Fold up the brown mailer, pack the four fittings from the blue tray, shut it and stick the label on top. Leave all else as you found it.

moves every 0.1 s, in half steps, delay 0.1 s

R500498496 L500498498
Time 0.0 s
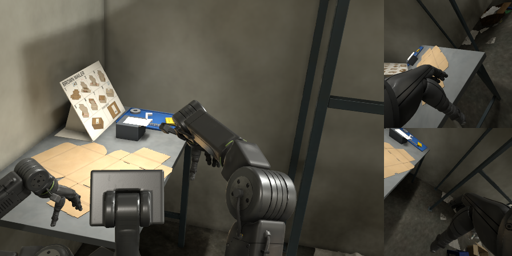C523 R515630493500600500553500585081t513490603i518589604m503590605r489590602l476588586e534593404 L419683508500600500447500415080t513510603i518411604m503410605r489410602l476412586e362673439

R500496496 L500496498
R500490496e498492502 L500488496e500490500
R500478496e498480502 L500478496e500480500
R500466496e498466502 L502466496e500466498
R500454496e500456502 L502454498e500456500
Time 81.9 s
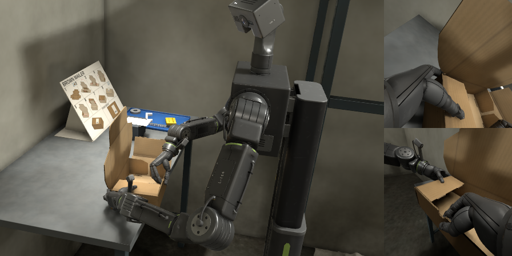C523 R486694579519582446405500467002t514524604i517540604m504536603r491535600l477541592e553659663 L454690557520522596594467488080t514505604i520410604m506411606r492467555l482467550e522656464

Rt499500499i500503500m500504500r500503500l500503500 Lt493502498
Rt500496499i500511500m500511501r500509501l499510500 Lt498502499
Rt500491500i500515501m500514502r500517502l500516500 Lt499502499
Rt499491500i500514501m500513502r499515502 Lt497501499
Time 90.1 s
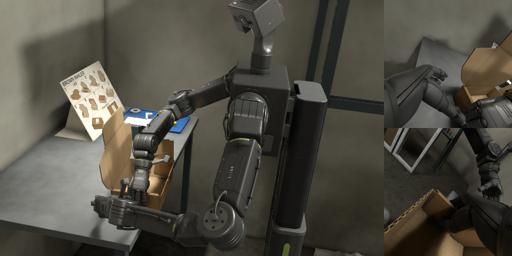C523 R471697549500600500488500401003t516532604i524548605m504549604r490549601l477574592e501638639 L450681530523538590597480484080t512511603i518411604m504411606r489413603l476417589e527644451

R502512500 L510490501490530533500t500489501i500516501m500511500r500512500l500512503
R502520502t500526486i499482492 L514486499484542549500t500488501i500513500m500512500r500511500l500507500
R502524502t501523489i500484494m500493497 L516484499484548555500i500512500m500512500r500511500l499500499
R502524502t500510496i501493498m500497499r500499500 L516486497482550557500t500495499i500505500m500512500r500511500
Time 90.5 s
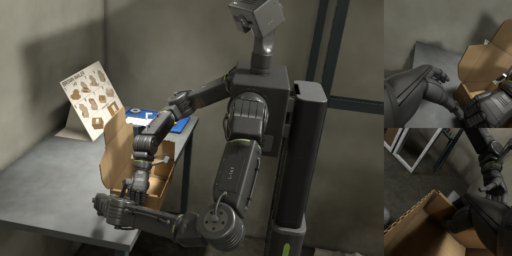C523 R471698549500600500489500401003t513533603i515549605m504549604r490549601l477574592e501639639 L451680529528546584596493472064t512501605i518427605m504421605r489424602l478431593e527645452

R500520502t501499500i503500500m500501500r500501500 L514486497484552557500t500496498i500505500m500511500r500505500l499501499
R502490502500504498500t501499500i501501500r500502500l500501500 L512486497482552557500t500492499i500504500m500505500r500505500l500503500
R506444504500508500500r500501500 L516484497484552557500t500497500i500501500m500501500l500503500
R509408513500512500500i500501500m500501500r500501500l500502499 L520482499482552557500t501488499i500508499m500504499
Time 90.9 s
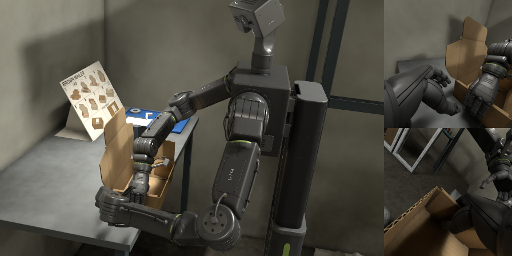C523 R471700549500600500488500401007t513531604i517550605m503550604r490550601l477574592e501640638 L454679528533563570582518446046t513493604i518434605m504434605r489433602l477432592e525647454

R512394523500514502500t500500499i500501500m500502500r500502500l500502499 L524482500484552557500t500497500i500501500m500502500
R515400547494512502500t500492500i500508499m500508500r500505500l500507497e505456565 L522484500482550557500t500497500i500501500m500501500
R515410575486506503500t500494501i500504500m500504501r500503501l500504499 L520484499484550557500t499500500i500497500
R516420605480500505500t499491501i500506500m500506501r500508501l500506498 L522486502482550557500i500499500
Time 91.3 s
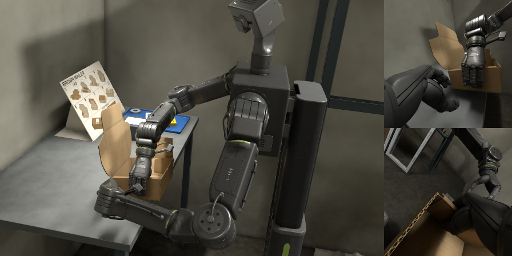C523 R472685552499600499481499402012t513528603i517553605m503554604r490553601l477575592e501634645 L457676527527580554554534423037t513486604i518437605m504436605r489436602l477434592e523647455

R519428626478498504500t499496500i500502500l499506498 L524488506482552557500t500499500
R520432636475498506500t499492500i500507500m500508500r499510500l500507497 L530494528476550550500
R520434640475498506500t500498500i501502500m500502500r499503500l500503498 L534502555471548542500
R520442642476496504500t500494500i501506500m500506500r500506500l500506497 L540514589461544533500
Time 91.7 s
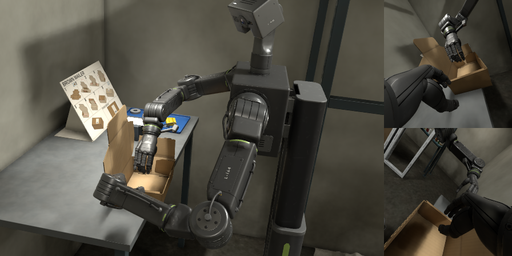C523 R475672570496599487481487403027t513520604i517559605m503560605r490561602l477582589e511628665 L459675528513591539517537408037t512486604i518436605m504435605r489436602l477434592e521646454

R519450646476496502500t500498500i500502500m500502500r500502500l499503499 L542524613454540525500t500499500i500501500m500501500r500501500l500501500e418504550
R519462650476494500500t500492500i500507500m500507500r500507500l500504498 L538538611457536519500t500496500i500502500e412496554
R519472652476494500500t500497500i500502500m500502500r500502500 L530552588467532514500t500499500i500501500r500502500e424496551
R519484650476494500500t500493500i500506500m500506500r500506500 L520568552479530509500t500497500i500502500m500501500l500502500
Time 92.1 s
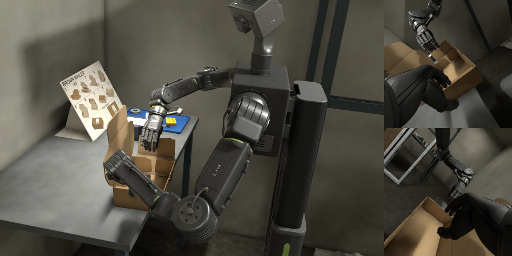C523 R478663593495596474483473405038t512515604i518565605m503566605r489567602l476586587e531622682 L465679543504599514489514402035t513484604i518437605m504436605r489436602l477434592e510646461

R519494646476494500500t500498500i500502500m500502500r500502500 L510578523488526505500t501489498i500506499m500504499r500503500l500503500
R522512636476500504500t500493500i500507500m500507500r500507500 L504576502494520502500t500498500i500502500m500503500
R521532628473506506500t500498500i500502500m500502500r500502500 L503590488496512500500t500494499i500501501r500503500l500503500
R491500481504500498500t500493500i500506500m500506500r500506500 L494502498500500500500t500492499i500500504m500496503
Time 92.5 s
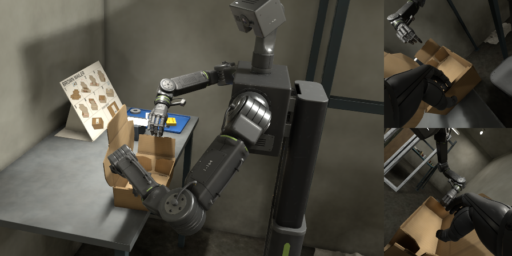C523 R482661616495592461487460409048t512509604i518570605m503571605r489572602l477588586e548618688 L467686550500600506474506404019t513477603i517446601m504446601r489439602l477437592e503647467

Rt501489500i500510500m500510500r500509500 Lt500494499i500492507m500488507r500500499l500501500
Rt501484499i500513500m500512500r500512500 Lt500503500i500481510m500489505r500498500l500499500
R492490477t500490500r500508500 L496496500t500510501i500484505m500495501l500498500
Rt500496500 Li500487504m500497501r500498500
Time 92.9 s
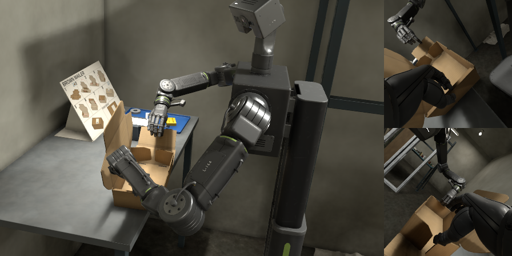C523 R480662614496592462486462409071t513498604i518581606m503581606r489582602l477588586e547620688 L466686550501600506473506404014t513473603i517451601m504441604r489440602l476438592e503647467

L506502500i500488504
L504504498i501491503
L502502496i501491502
L502502496i502491502
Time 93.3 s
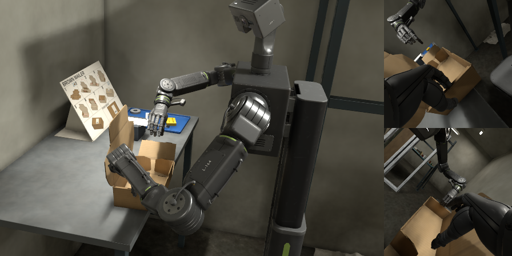C523 R481661615496593462486462408079t513494604i518585605m503585605r489585602l477588586e547619688 L467685550500600506473506404030t513482604i517442604m504438605r489438602l476437592e503647467

L502500498i502491502
L502498498m499503500
Li501496501m500501500l501500500
L502516498500500498500t500496500i499509499m500505500r500505500l501505500
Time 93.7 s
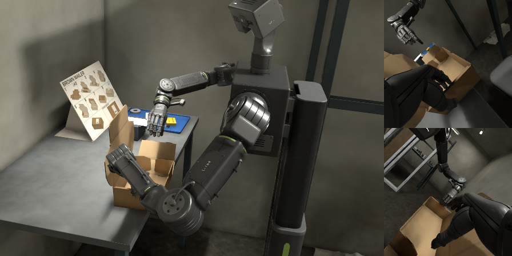C523 R480661614496593462486462408079t513494604i518585605m503585605r489585602l477588586e547619688 L467685550500600506473506404034t513483604i519434607m504438605r489438602l476437592e503647467

L504544494502500498500i499512499m500506500
L507574492502502496500t500491500i499511498m500507500r500507500l500507500
L507598488502502496500t500497500i500504499m500501502
L505594490t500498500m499492509r500505500l500505500
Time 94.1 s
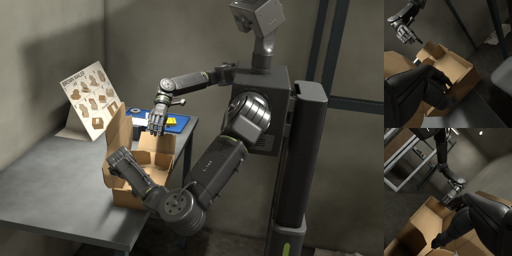C523 R481661615495592462486462409079t513494604i518585605m503585605r489585602l477588586e547619688 L467688550501600508473508404016t513478604i518443606m504455596r489443602l477442592e504648467

Rl500499501 L504570496500502496500t500501500m499484518r500505500l500506500
Rl500498501 Lt500493499i500503500m500493505l500503500
Rl500497502 Lt500491498i499506499m500499500r500503500l500502500
Lt500490498i499506499m500501500r500502500l500502500
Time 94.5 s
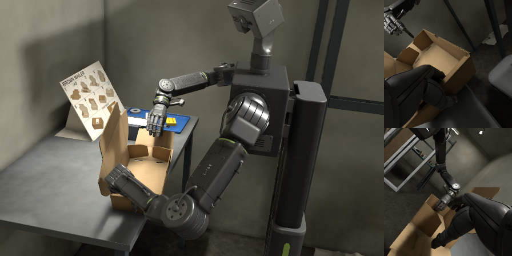C523 R480661614496593462486462408079t513494605i518585605m503585605r489585602l477587586e547620688 L467700549503600508472509404018t513477604i518445605m503448605r489449602l477448592e506652469

Lt499500501i500501501r500502500l500503500
Lt499505502i500498501m500504501r500505500l500506500
Lm500504500l500506500
Lt500503500m500505500r500505500
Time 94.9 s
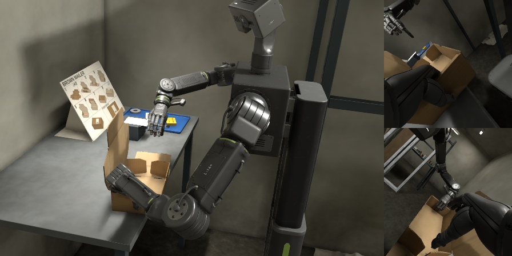C523 R481661614496593462486462408079t513494605i518585605m503585605r489585602l477585588e547619688 L468700549503600508472509404012t513473604i517448606m503449605r489452602l477452592e506651469

Lm500505500r500504500
Lm500505500
Lt501494499i500503499m500501499r500499500l500498500
Lt502480494i500510497m500503498r500499500
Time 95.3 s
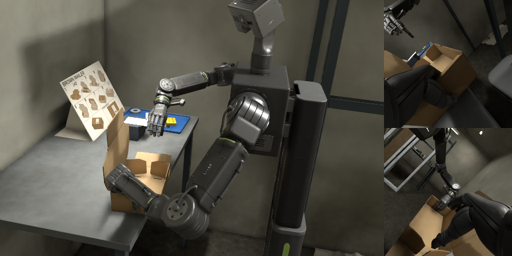C523 R480661614496593462486462408079t513494605i518585605m503585605r489585602l477584588e547619688 L468700549503600508472509404012t512476604i517447606m503455606r489457602l477456592e506651469

Lt504469487i500516494m501506496l500499500
Lt504468484i499517493m501511494
Lt503471484m501512493r501505497
Lt503471484i500518492m500514493r501508496l500502500
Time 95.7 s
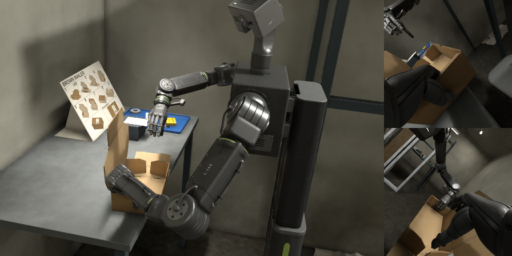C523 R480661614496593462486462408079t513494605i518585605m503585605r489585602l477584588e547619688 L468700549503600508472509404003t514469603i517451604m504454605r489456603l477455592e506651469

Lr501507497
Li502516493r501505498
Lt502469483
hold
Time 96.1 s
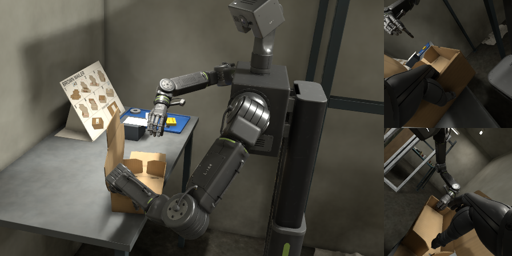C523 R480661614496593462486462408079t513494605i518585605m503585605r489585602l477584588e547619688 L468700549503600508472509404003t515469604i515453604m505455605r489459601l476456592e506651469

hold
hold
hold
L502498498
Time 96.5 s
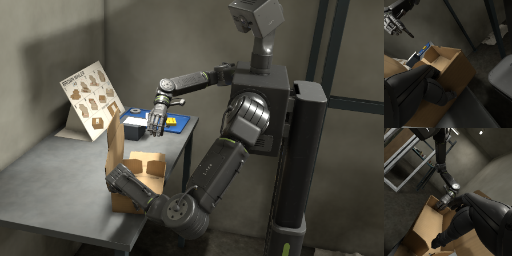C523 R480661614496593462486462408079t513494605i518585605m503585605r489585602l477584588e547619688 L468700549503600508472509404003t516470604i520453605m506456605r490459601l476456592e506651469

L500498496
Lt498469483
hold
hold
hold
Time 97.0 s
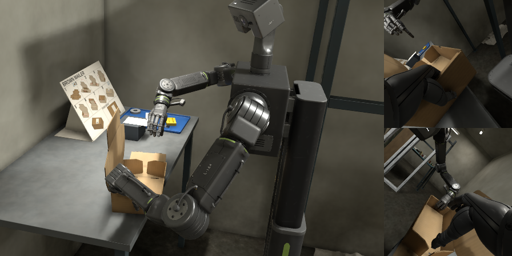C523 R480661614496593462486462408079t513494605i518585605m503585605r489585602l477584588e547619688 L467700549503600508472509404003t516470604i520453605m506456605r490459601l476456592e506651469

Rt506503501i500503499m500501500
Rt530521500i501512495m500508499r500503499l499501500
Rt547545488i502521489m500521496r499512497l498504498
Rt541566471i504527482m501532489r498522492l494510493
Rt510571460i504523482m501533482r496529483l492515488
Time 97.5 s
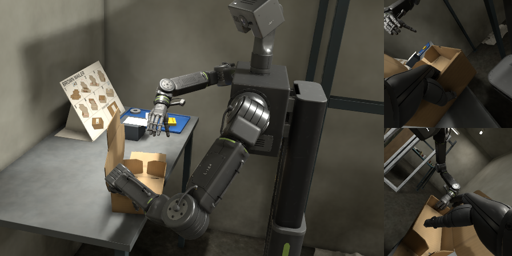C523 R480661614496593462486462408065t552523601i519601598m503600604r489593600l475586587e547619688 L467700549503600508472509404003t516470604i520453605m506456605r490459601l476456592e506651469

Rt488553468m501519488r497519488l492514487
Rt485527483i501505495m500508493l495507493
Rt490508496i500499501r499505495l498503496
Rt495498505i501492507m500481512r500493505l500499501
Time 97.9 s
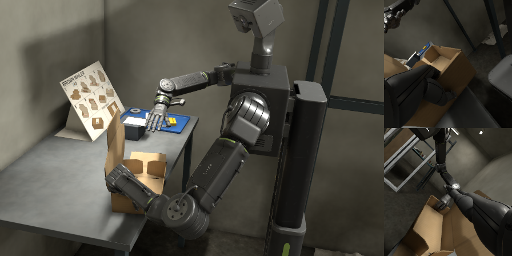C523 R480661614496593462486462408025t552585563i522619583m504625589r486617587l468598577e547619688 L467700549503600508472509404003t516470604i520453605m506456605r490459601l476456592e506651469

Rt493490512i502487511m500434513r503452515l502480510 Lt497469483i497516492m498513492
Rt487485514i502478515m501412481r506418493l509445503
Rt481484513i501482511m501433452r506427459l513436475
Rt484490505m501473454r504463449l509458458 Li500517491m500512493
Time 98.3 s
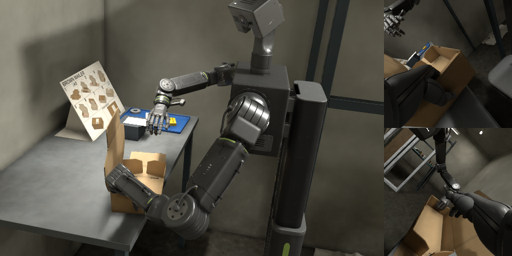C523 R480661614496593462486462408000t540574577i524601597m504545590r489550593l475558588e547619688 L467700549503600508472509404003t514469604i517452605m503456605r490458601l476456592e506651469

Rt491496501i500494503l506487467
Rt497498498m500501494l502501486
Rt500498500m500500498l501501496 Lt498469483m498514492
R500512528500502502500t500498500
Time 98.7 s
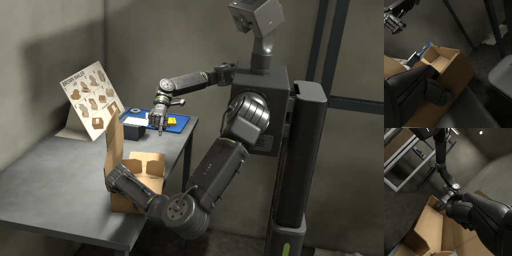C523 R480661614496593462486462408000t527567579i524592602m505534555r492531550l481531547e547619688 L467700549503600508472509404003t514470604i515453604m506455605r490459601l476456592e506651469

R495532574500506504500m500500499l500500499e525488508
R492550616502512504500 Li502517492m500512493
R490560640502514504500
R489562646502514506500
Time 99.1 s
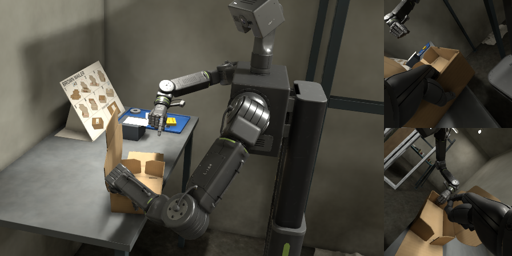C523 R479666626493592463483462409000t527566579i524592602m505534554r492531549l481531546e550618689 L467700549503600508472509404003t514469604i518452605m504456605r490459601l476456592e506651469

R489564646502514506500 Li497516492
R492572636502516506500 Li496513493
R495586626501518508500
R500602608499522508500
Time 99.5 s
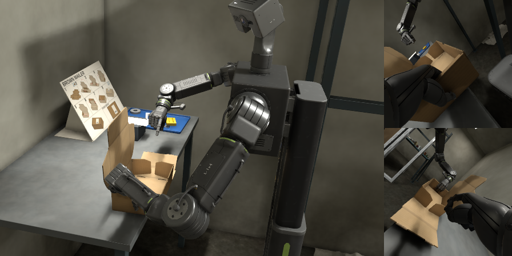C523 R477677650487592463477461411000t527565579i524592602m505534554r492531549l481531546e554619689 L467700549503600508472509404003t513470604i520453604m503455605r489457602l476456592e506651469

R503618592497524510500 Li498515493r501506497
R505620565497524510500
R507616535495520508500e493582463
R504598500496514506500e497578460 Li501517492
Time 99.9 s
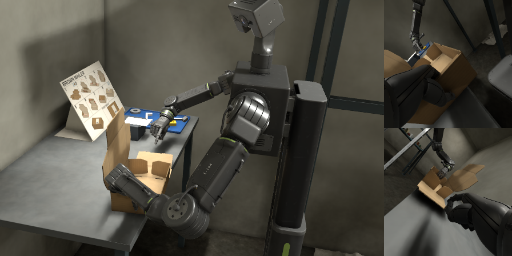C523 R477696665477590463468457415000t527565579i524592602m505534554r492531549l481531546e553627686 L467700549503600508472509404003t512470604i515453604m503455605r489457602l476456592e506651469

R504578474496510504500e501574462
R499550456496504504500e502556468
R496522446494500504500
R492498443487494507500 Li499516492r501505498
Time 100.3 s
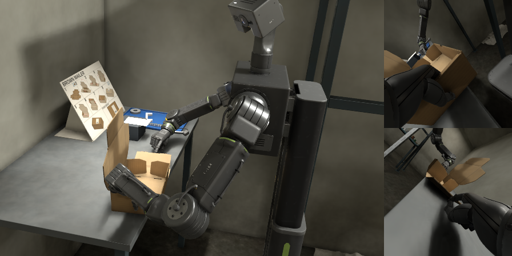C523 R477708661473588462465454418000t527565579i524592602m505534554r492531549l481531546e553639681 L467700549503600508472509404003t512470604i518453604m503455605r489457602l476456592e506651469

R490480449481490511500
R487468455477486510500
R487462457475482508500 Lt501469484i503517492
R489458457480480505500
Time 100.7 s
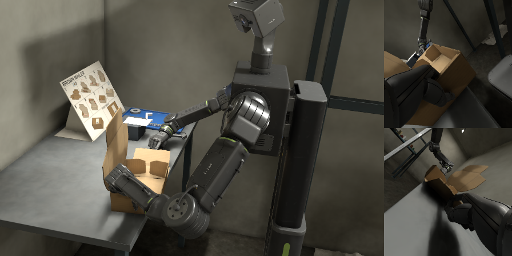C523 R475705653471583451472444422000t527565579i524592602m505534554r492531549l481531546e552643678 L467700549503600508472509404003t512470604i514453604m503455605r489457602l476456592e506651469

R489454457482478503500
R491452457488478501500
R491452455494476498500
R491452453498476496500e470484504
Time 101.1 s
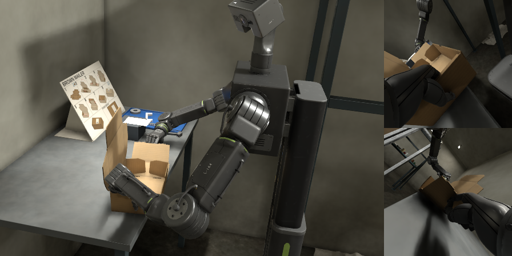C523 R473698646477577440482437425000t527565579i524591602m505534554r492531549l481531546e548644676 L467700549503600508472509404003t512470604i516453604m503455605r489458602l476456592e506651469

R491454453500476494500i500501499e468480506
R492454451502478494500i500502499
R492456449502478494500i500503499
R492460445502480494500
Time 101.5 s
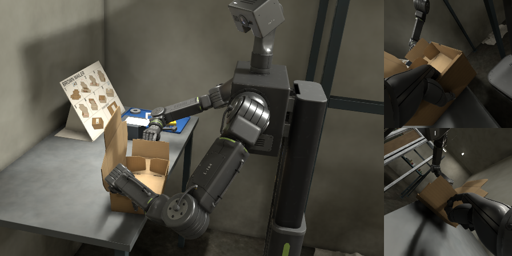C523 R471691638488578438491437423000t527565579i524590602m505534554r492531549l481531546e543641677 L467700549503600508472509404003t512471604i516454604m503456605r489458602l476456592e506651469

R492466443502482494500i500503499
R494476451500486494500i500503499 Lt500468483i500515493m501511494
R496486468i500504499
Lt500467482i498513493m501510494r501503499
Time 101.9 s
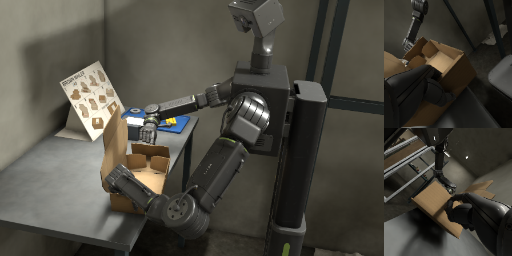C523 R470685630497579438496438422000t527565579i524592602m505534554r492531549l481531546e539640676 L467700549503600508472509404003t513471604i521454604m503457605r489459601l476456592e506651469

Ri500501500 Li494509495r501504498
R502498500i500498500 Li495511495r501506498
Lt502468483i500515493m501512493r501507497l501501499
Ri500498500
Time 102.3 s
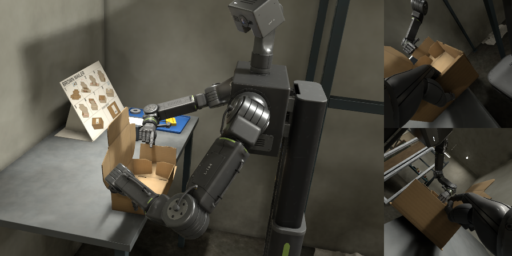C523 R470685629497578438497438422000t528566579i524593602m505534554r492531549l481531546e538640676 L467700549503600508472509404003t511470604i517453604m503455605r489456603l476456592e506651469

hold
R500500498 Li503516492r502508497l501502499
R500500496
hold
Li502515493r501506497l500501500
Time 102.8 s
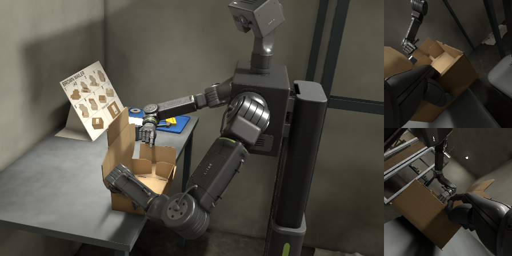C523 R470685629497578438496438422000t528566579i524592602m505534553r492531549l481531546e538640676 L467700549503600508472509404003t511471604i515454604m503455605r490457603l476457591e506651469

hold
hold
R504472498
R508448501504500500500 Li503516492r501507496
R516434501521504493500
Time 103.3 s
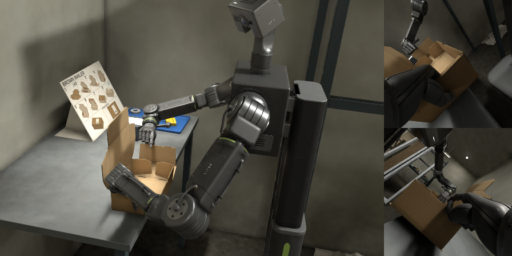C523 R470684629497578438496438422000t528566579i524592602m505534553r492531549l481531546e538640676 L467700549503600508472509404003t511471604i514454604m503455605r489457603l476457592e506651469

R528440502539510487500
R536450503553514482500e535420549
R540456505557516482500
R542460505560514480500
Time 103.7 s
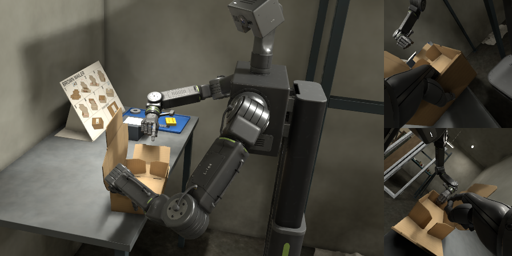C523 R473675629500588453490453412000t527566579i524592602m505534553r492531549l481531546e544631683 L467700549503600508472509404003t512470604i515454604m503456605r489458602l476458591e506651469

R542462505560514480500
R540462503562514478500
R538464503558516480500
R528474502541512487500 Lm501511494r501505498l501499500
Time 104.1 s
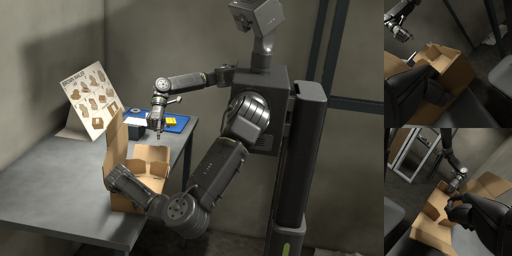C523 R480669631508599485479487403000t527566579i524592602m505534553r492531549l481531546e547620688 L467700549503600508472509404003t512470604i515454604m503456605r489458602l476458591e506651469

R516486501523508494500
hold
Lm503509495l500501500
hold
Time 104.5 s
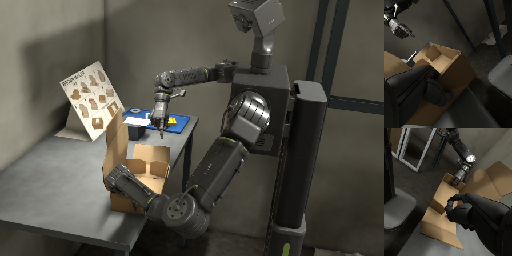C523 R484666632513599503473507404000t527566579i524592602m505534553r492531549l481531546e547617688 L467700549503600508472509404003t512470604i515454604m501456605r489458602l477457591e506651469

hold
Rt500499502m500500501
Rt499487513i498499501m500498510r500498504
Rt495462525i496498502m499509534r500499524l501497511
Rt490440523i495497502m499535547r499518546l500505533
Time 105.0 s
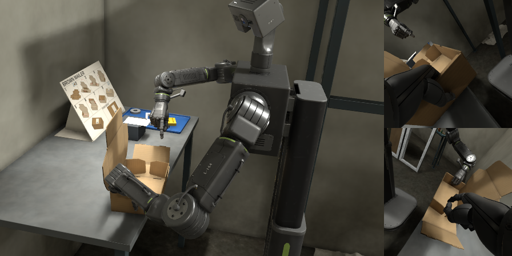C523 R484666633513599503473507404000t527559587i523592602m505532560r492530552l481531546e547617688 L467700549503600508472509404003t512470604i515454604m502456605r489458602l477458591e506651469

Rt488440512i496498502m498555539r498548547l497533544
Rt489458501m499547518r498554529l493560527
Rt494478497m500525503l496550507
Rm500509499r500517499l498523496
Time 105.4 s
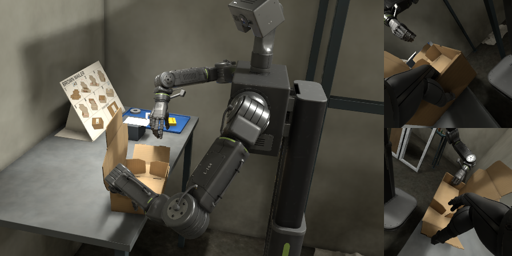C523 R484666633513599503473506404079t514495605i518590604m503584606r490576604l478573592e547617688 L467700549503600508472509404003t512470604i515454604m502456605r489458602l477458591e506651469

R502498500t499496499r500510498l500507497
R500500500500498500500l500504498
R486524499506492496500
R466554498511482493500
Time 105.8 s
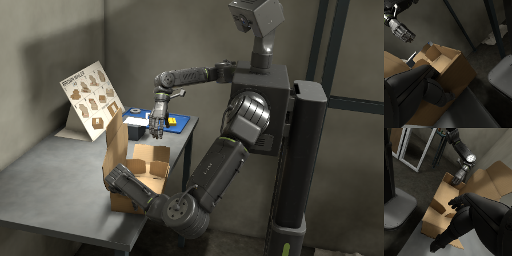C523 R483666633513599503474507404081t513489603i518589604m503589605r490589602l477587586e547617688 L467700549503600508472509404003t512470604i515454604m502456605r489458602l477458591e506651469

R454578495515478491500e420536466
R454586493515478491500e418524464
R469582492512484495500e436510471
R485574491t500502501i500498501m500499500r500498500l500499501e459512479 Lt500469483m502510494r501504498l500499500
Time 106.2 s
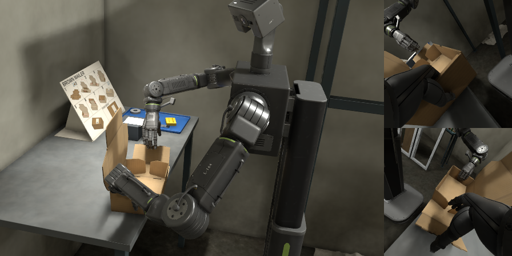C523 R476679632518598512485515402081t513489603i518589604m503589605r490590602l477588586e536622684 L467700549503600508472509404003t512470604i515454604m502456605r489458602l477458591e506651469

R495560486e477516484
R498542476i500495501r500499500
R498524466t500503501i500498501r500497500l500498501
R497512456t500512503i499494502m500497501r500494500l500496502
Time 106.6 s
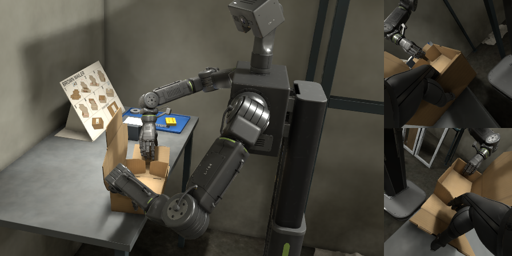C523 R475688630518597515488517402081t513491604i518585605m503588605r490588602l477587586e531624681 L467700549503600508472509404003t512470604i515453604m501456605r489458602l477457591e506651469

R497504454t500501500i500497500m500496500r500497500l500499501
R499502456t500499500i500496500m500496500r500496500l500499500
R499500462m500496499r500496500l500499501
R501500464i500497499m500496499r500496500l500496502
